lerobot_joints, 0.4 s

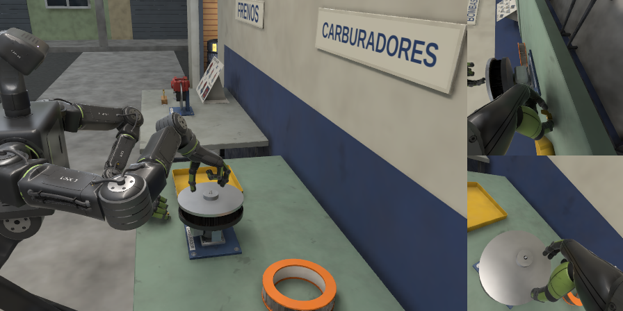R joints 90 38 -79 109 -117 80 -123, 512 -91 221, 0 0 -100, 97 25 0, 72, tips 15 3 124, 24 90 125, 6 90 125, -10 40 66, -21 39 60. L joints 73 39 -126 133 -16 -77 44, 391 112 12, 69 33 -64, -42 91 0, 12, tips 15 -28 124, 15 -65 125, 7 -44 67, -10 -41 60, -22 -40 54. Torso joints 378. Base. Camera 357 -1095 747, 21 90 -39, 98 -22 1
{"right_j1.pos": 90.5, "right_j2.pos": 37.9, "right_j3.pos": -78.9, "right_j4.pos": 109.0, "right_j5.pos": -116.9, "right_j6.pos": 79.8, "right_j7.pos": -123.3, "right_grip.pos": 75, "right_thumb_x.pos": 15.1, "right_thumb_y.pos": 3.2, "right_thumb_z.pos": 124.5, "right_index_x.pos": 23.6, "right_index_y.pos": 89.8, "right_index_z.pos": 125.2, "right_middle_x.pos": 6.0, "right_middle_y.pos": 90.3, "right_middle_z.pos": 125.4, "right_ring_x.pos": -10.1, "right_ring_y.pos": 40.4, "right_ring_z.pos": 66.1, "right_little_x.pos": -21.5, "right_little_y.pos": 39.1, "right_little_z.pos": 59.8, "left_j1.pos": 73.2, "left_j2.pos": 39.1, "left_j3.pos": -125.8, "left_j4.pos": 132.7, "left_j5.pos": -15.5, "left_j6.pos": -77.1, "left_j7.pos": 44.1, "left_grip.pos": 12, "left_thumb_x.pos": 14.9, "left_thumb_y.pos": -28.0, "left_thumb_z.pos": 123.9, "left_index_x.pos": 15.3, "left_index_y.pos": -65.5, "left_index_z.pos": 124.8, "left_middle_x.pos": 6.6, "left_middle_y.pos": -44.0, "left_middle_z.pos": 66.8, "left_ring_x.pos": -10.1, "left_ring_y.pos": -41.4, "left_ring_z.pos": 59.7, "left_little_x.pos": -21.8, "left_little_y.pos": -40.0, "left_little_z.pos": 54.3, "t1.pos": 377.6, "forward.pos": 0.0, "left.pos": 0.0, "turn_left.pos": 0.0}

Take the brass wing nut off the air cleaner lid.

{"right_j1.pos": 90.5, "right_j2.pos": 37.9, "right_j3.pos": -78.9, "right_j4.pos": 109.0, "right_j5.pos": -116.9, "right_j6.pos": 79.8, "right_j7.pos": -123.2, "right_grip.pos": 75, "right_thumb_x.pos": 15.2, "right_thumb_y.pos": 3.0, "right_thumb_z.pos": 124.5, "right_index_x.pos": 23.6, "right_index_y.pos": 90.0, "right_index_z.pos": 125.2, "right_middle_x.pos": 6.0, "right_middle_y.pos": 90.4, "right_middle_z.pos": 125.4, "right_ring_x.pos": -10.1, "right_ring_y.pos": 40.6, "right_ring_z.pos": 65.8, "right_little_x.pos": -21.2, "right_little_y.pos": 39.1, "right_little_z.pos": 59.8, "left_j1.pos": 73.2, "left_j2.pos": 39.2, "left_j3.pos": -125.9, "left_j4.pos": 132.7, "left_j5.pos": -15.5, "left_j6.pos": -77.1, "left_j7.pos": 44.1, "left_grip.pos": 0, "left_thumb_x.pos": 16.4, "left_thumb_y.pos": -32.6, "left_thumb_z.pos": 123.5, "left_index_x.pos": 15.7, "left_index_y.pos": -61.9, "left_index_z.pos": 124.3, "left_middle_x.pos": 6.5, "left_middle_y.pos": -44.2, "left_middle_z.pos": 66.7, "left_ring_x.pos": -10.2, "left_ring_y.pos": -41.4, "left_ring_z.pos": 59.0, "left_little_x.pos": -20.8, "left_little_y.pos": -41.0, "left_little_z.pos": 53.3, "t1.pos": 377.6, "forward.pos": -0.1, "left.pos": 0.0, "turn_left.pos": 0.0}
